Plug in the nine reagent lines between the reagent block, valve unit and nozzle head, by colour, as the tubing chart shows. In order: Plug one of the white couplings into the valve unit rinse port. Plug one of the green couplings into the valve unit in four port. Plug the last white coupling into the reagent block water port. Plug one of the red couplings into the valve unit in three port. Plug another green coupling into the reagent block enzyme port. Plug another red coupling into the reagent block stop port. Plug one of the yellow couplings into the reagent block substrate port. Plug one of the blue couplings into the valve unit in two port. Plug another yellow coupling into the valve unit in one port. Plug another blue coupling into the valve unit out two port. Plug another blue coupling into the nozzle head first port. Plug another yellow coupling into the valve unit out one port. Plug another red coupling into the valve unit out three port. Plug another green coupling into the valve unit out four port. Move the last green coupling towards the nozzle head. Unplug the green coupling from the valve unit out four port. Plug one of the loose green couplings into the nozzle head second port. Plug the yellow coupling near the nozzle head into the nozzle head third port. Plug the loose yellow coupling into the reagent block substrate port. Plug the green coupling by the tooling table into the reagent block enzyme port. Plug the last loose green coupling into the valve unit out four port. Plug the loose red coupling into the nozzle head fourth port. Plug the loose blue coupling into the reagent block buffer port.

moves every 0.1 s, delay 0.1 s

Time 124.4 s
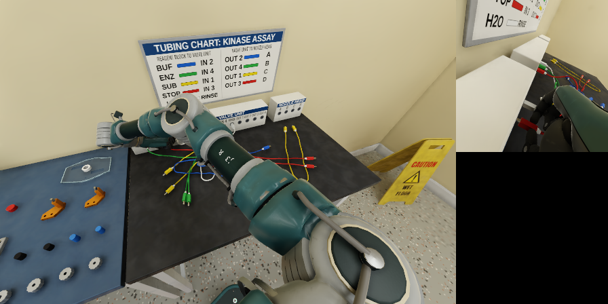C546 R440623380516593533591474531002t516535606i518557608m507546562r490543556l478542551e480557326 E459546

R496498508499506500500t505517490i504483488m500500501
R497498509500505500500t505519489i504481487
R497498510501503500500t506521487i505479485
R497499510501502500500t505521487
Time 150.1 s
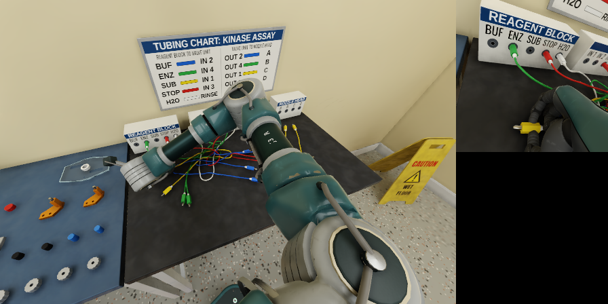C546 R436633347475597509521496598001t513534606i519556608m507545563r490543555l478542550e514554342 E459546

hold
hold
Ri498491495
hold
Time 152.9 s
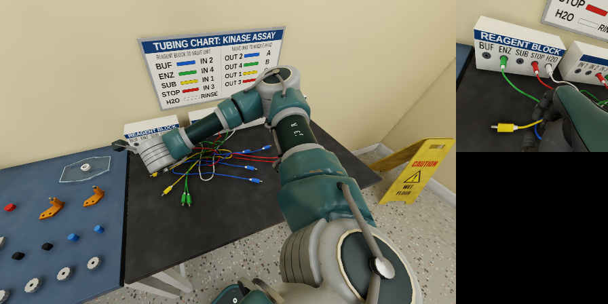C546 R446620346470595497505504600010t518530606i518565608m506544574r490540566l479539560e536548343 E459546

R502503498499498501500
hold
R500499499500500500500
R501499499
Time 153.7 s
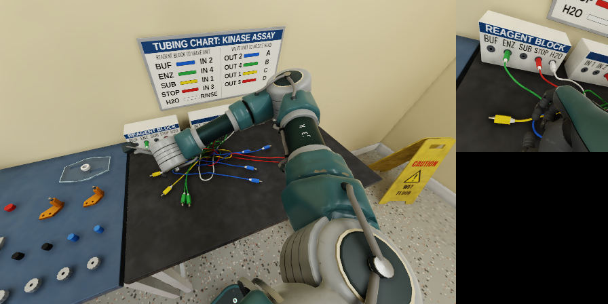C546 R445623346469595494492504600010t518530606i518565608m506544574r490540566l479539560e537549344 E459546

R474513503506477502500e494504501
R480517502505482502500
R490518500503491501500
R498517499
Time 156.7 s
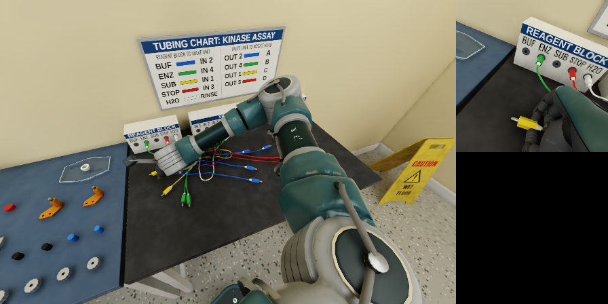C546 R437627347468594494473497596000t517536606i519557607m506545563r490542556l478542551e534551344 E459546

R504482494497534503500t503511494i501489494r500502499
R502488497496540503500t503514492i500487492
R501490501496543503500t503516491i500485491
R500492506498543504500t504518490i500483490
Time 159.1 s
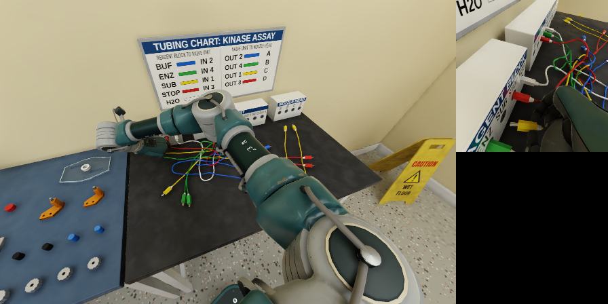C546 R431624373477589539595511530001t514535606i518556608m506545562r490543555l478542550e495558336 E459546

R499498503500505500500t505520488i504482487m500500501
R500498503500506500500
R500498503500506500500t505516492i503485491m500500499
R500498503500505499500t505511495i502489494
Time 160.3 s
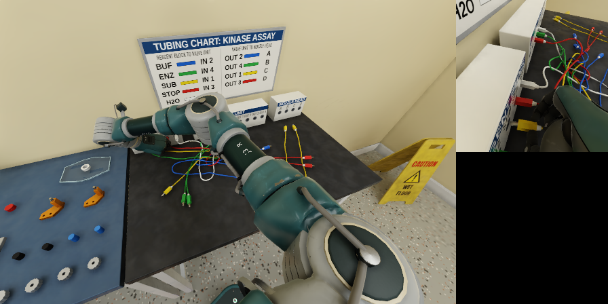C546 R431623375482589541598510520001t515535606i518556608m506545562r490543555l478542550e492559334 E459546

hold
hold
Rt504513493i503488493
R499500499t504516492i503486492
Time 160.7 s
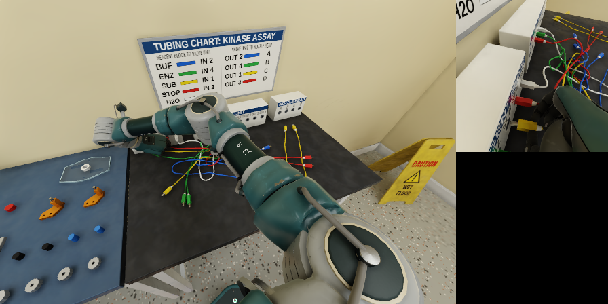C546 R431624375482589541597510520001t515535606i518556608m506545562r490543555l478542550e492559334 E459546

R498501501t504518490i503484490
R498500501t504517491i503485490
R499497500t504512494i502489493m500500499
R498495500t504512494i502488493
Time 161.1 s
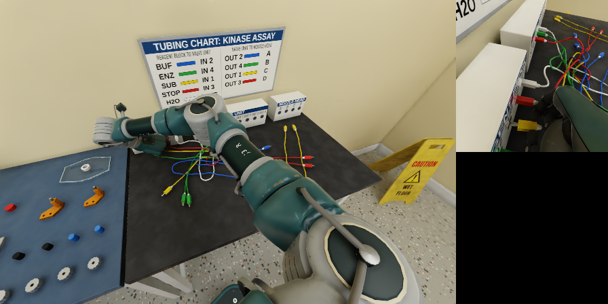C546 R431624376482589541598510520000t515535606i519557608m506545562r490543555l478542550e491559333 E459546

R498496500
R499498500t504511495i502489494
R500500501t504513494i503487493m500500501
R500501501t504515492i503486491
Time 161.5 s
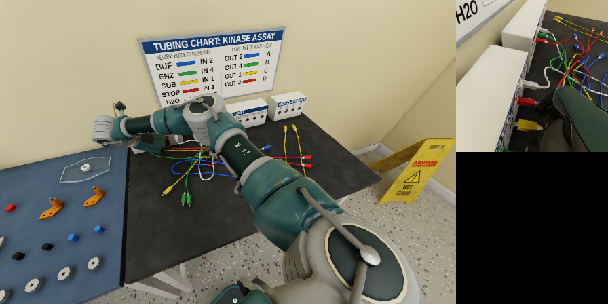C546 R430623376482589541597511520001t515535606i518557608m506545562r490543555l478542550e490559333 E459546

R500501501t505517490i504484489
Rt505519489i504482488
Rt505520488i504481487
Rt506521487i505480486
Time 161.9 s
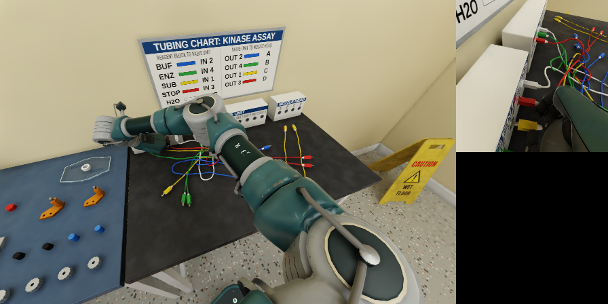C546 R430623377482589541598510519000t514536606i519557608m506545563r490543555l478542550e490559333 E459546

hold
hold
R499499501499500500500
R497499502497500499500
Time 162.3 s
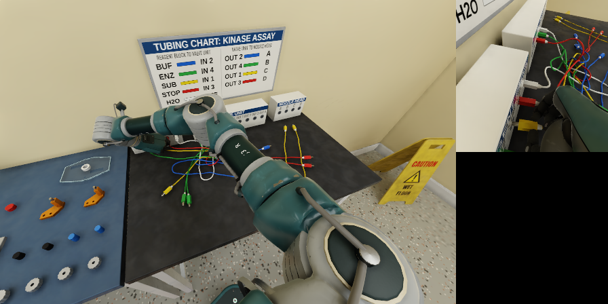C546 R430623377482590541598510519000t514536605i518557608m506545563r490543555l478542550e490559333 E459546

R495499504497501499500
R494500506497503500500
R494501509498504500500
R493502511499504500500
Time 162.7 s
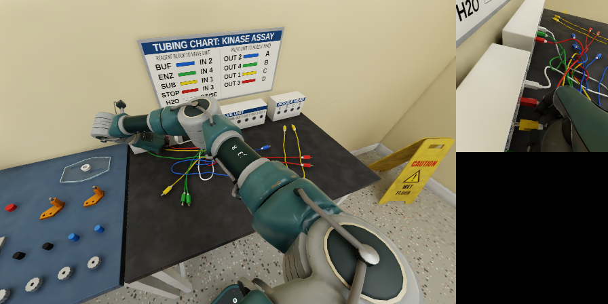C546 R429623379484592537598511515000t513538604i518557608m506545563r490543555l478542550e486560332 E459546

R494503511501503500500
R495503512501503499500
R495503511t508517491
R495502511
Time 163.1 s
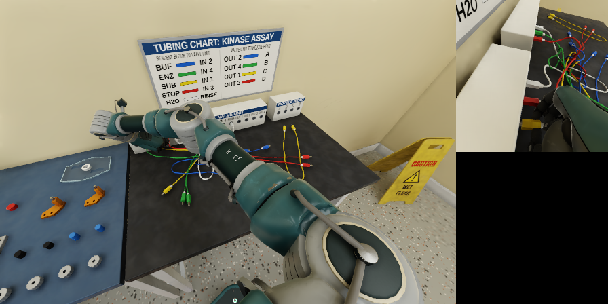C546 R428623380486592538599510511000t511540603i518559608m506545563r490543555l478542550e482562330 E459546

R495503510
R495503510
hold
hold
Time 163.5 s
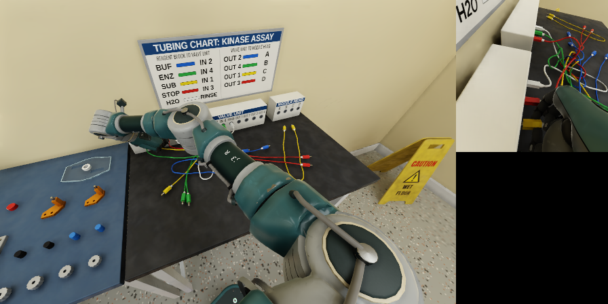C546 R427623381486591538599510511000t510540602i518559608m506545563r490543555l478542550e481562330 E459546

R495502510
hold
hold
R495501509
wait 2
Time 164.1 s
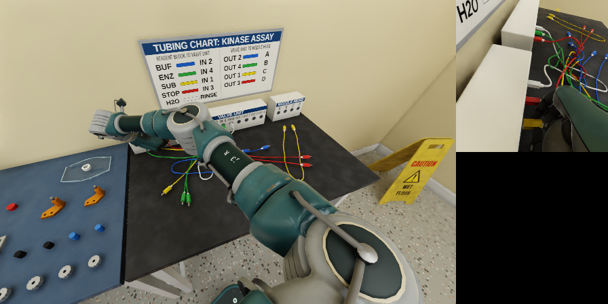C546 R427623381486592538599510511000t510541602i518559609m506545563r490543555l478542550e481562330 E459546

R495500509
hold
R494500509
hold
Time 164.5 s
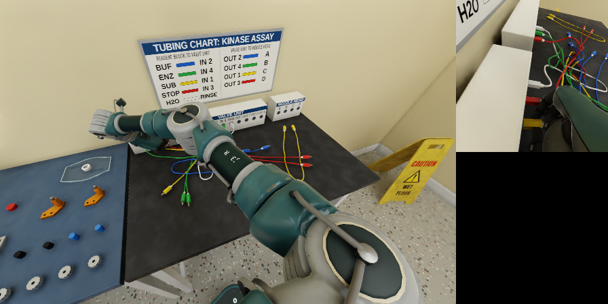C546 R427623380487592538599510511000t510541602i518560609m506545563r490543555l478542550e481562329 E459546

hold
R495501509
R496501509
R496502509
hold
R496502509
R496501509
hold
R496500509
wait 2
R497500507t509513493i505478486m500500501r500499501l500499501
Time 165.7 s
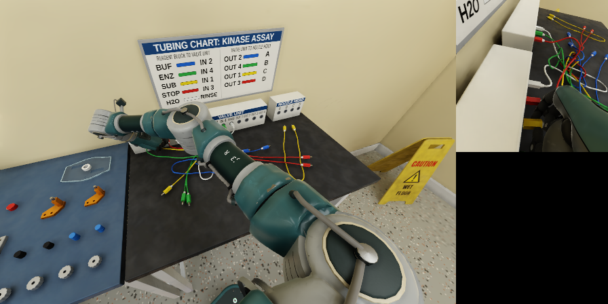C546 R427623380487592538599510511000t510541602i518560609m506545563r490543555l478542550e481561329 E459546

R498500505t507504499i503488493m500499505r500497503
R498500503t504494503i500499498m500498510r500498508l501497505
R499500501t504491504i500503499m500500508r500499507l501498508
Rt505489504i499503498r500499504
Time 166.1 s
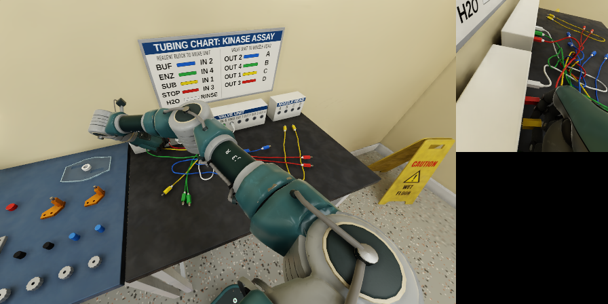C546 R428623380486591538599510511000t511540603i518561609m506543569r490541561l478540554e483561330 E459546

R499501500499499500500t507488504m500500503r500500503
R500501499498494500500t508488504i500502499m500500505r500500503
R501501497497489499500t508487504l500500501
R502501496496487498500t508487503i499503500m499500504
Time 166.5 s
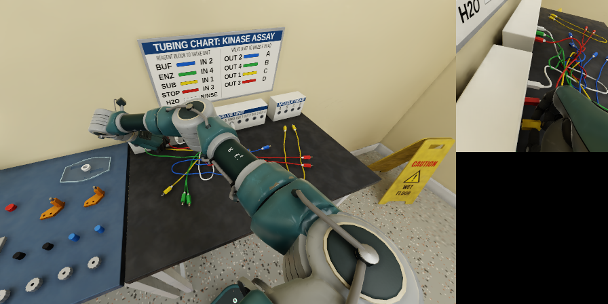C546 R428622379483592535598511517002t516535605i518562607m507543574r490540565l479539559e487559332 E459546

R503501496496487498500i499504500
R502501497497492498500t501489502m500500499
Rt499491502i499505502
Ri499505502m500500498
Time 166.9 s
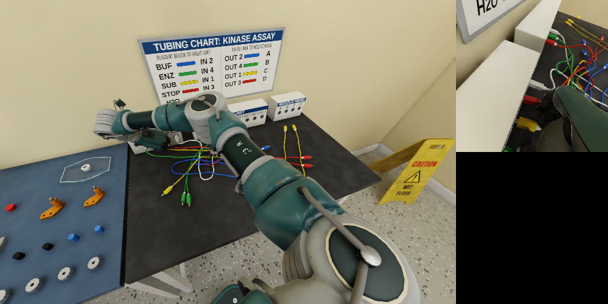C546 R429622377481594528595511529010t524527607i518562606m506544576r490540566l478539560e491558334 E459546

R500502500500499500500t497497500i499504502
Rt496499500
R501502500t495501500
Rt495502499
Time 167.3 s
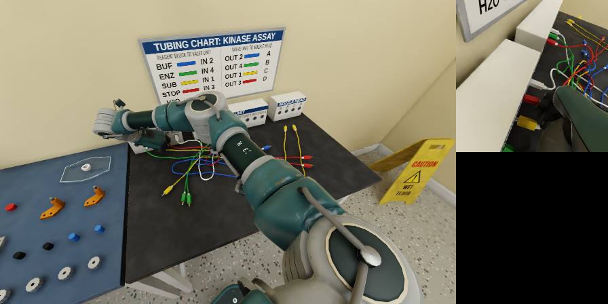C546 R429622377480594528595511529014t522525607i518564607m506543574r490540566l478539560e491558334 E459546

Rt495503499
Rt495503499i499502502
hold
Rt499500501i500502501
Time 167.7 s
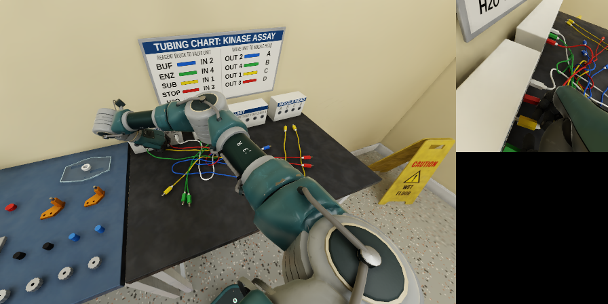C546 R429622377480594528595511530010t517528606i518564608m506543574r490540566l478539560e491558334 E459546

Rt501504501i500501500
Rt502504501
hold
Rt501503500i500501500
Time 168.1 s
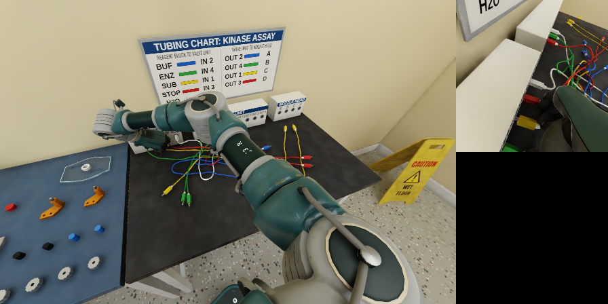C546 R429622376480594528595511530007t516531607i518564608m506543574r490540566l478539560e491558334 E459546

Rt501503500
hold
Rt501503499
hold
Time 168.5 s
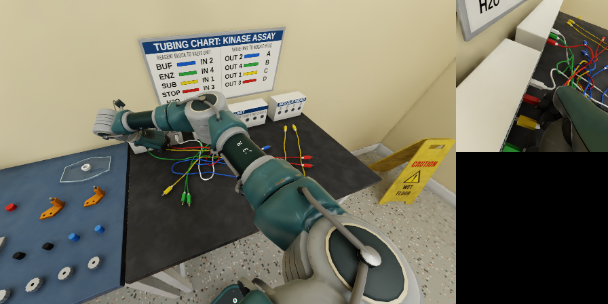C546 R429622376480594528595511530005t517533607i518563608m506543574r490540566l478539560e492558334 E459546

Rt501503500
hold
hold
Rt500501500
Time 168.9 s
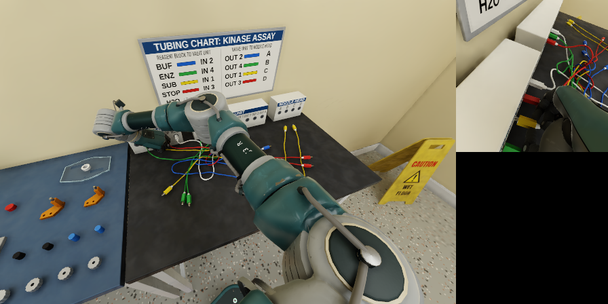C546 R429622376480594528595511530002t517536607i518563608m506543574r490540566l478539560e491558334 E459546

Rt500499498i500497499
Rt501507494i502490495m500500498r500500498l501500498
Rt502515490i503483491m500500497r500500497
Rt503517489i504483490m500500497l501500497
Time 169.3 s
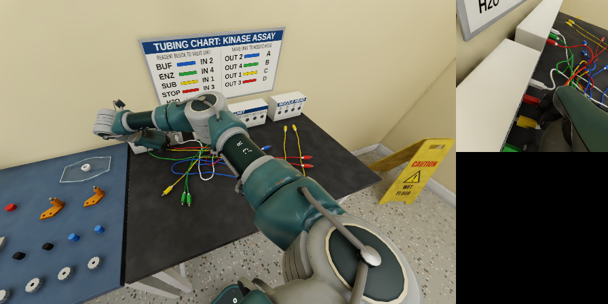C546 R429623376481594528595511530000t517537605i518560606m506543573r490540565l479539559e491558334 E459546

Rt502519489i502483491m500500497r500500497
Ri501483489m500500497r500500497l501500498
Rt504518489m500500497r500500497l500500498
Rm500500497r500500497l500500498
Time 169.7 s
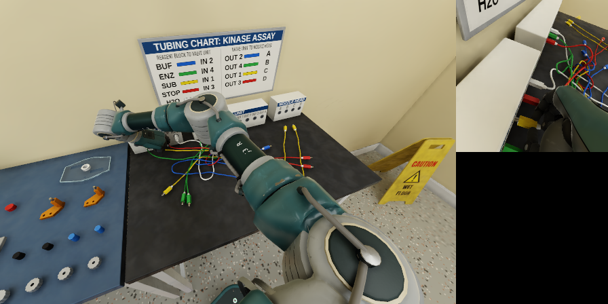C546 R429623376481594528595511530000t516538605i518560606m506543569r490540561l479539556e491558334 E459546

hold
Rm500500497r500501497l500501498
R500499502500501500500
R499499504500502500500
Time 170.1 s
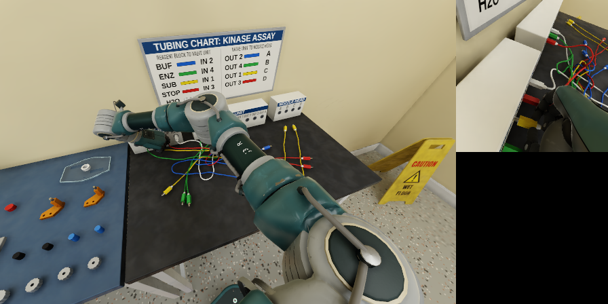C546 R429623376481594528595511530000t516538605i518560606m506543565r490541558l479540553e491558334 E459546

R498499506500503500500m500501498r499501499l500501498
R497500509501503500500
R497500511501503500500
R497501513500503500500m500501499r500501499
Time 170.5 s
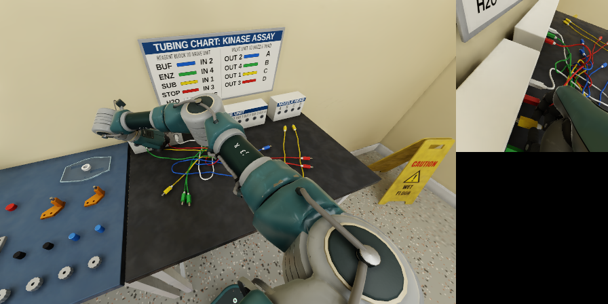C546 R428623378482594529596510526000t515538605i518560606m506544563r490542557l478541551e488559333 E459546

R497502514500503500500
R497502513
R498502511500501500500
hold
